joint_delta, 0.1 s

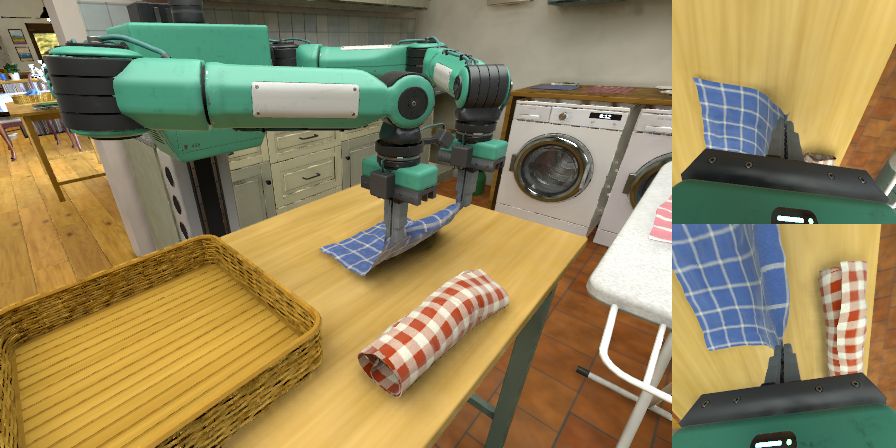R joints 91 8 -95 67 -88 86 -30, 684 20 108, 1 -1 -100, 100 -1 1, 2. L joints 91 36 -94 80 91 -86 -47, 690 229 107, 0 0 -100, 100 -1 0, 2. Torso joints 582. Base. Camera 985 -371 380, -67 59 -46, 67 74 -3

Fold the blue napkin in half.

R508530493596477485572498 L501540502587475516543499 B500500500
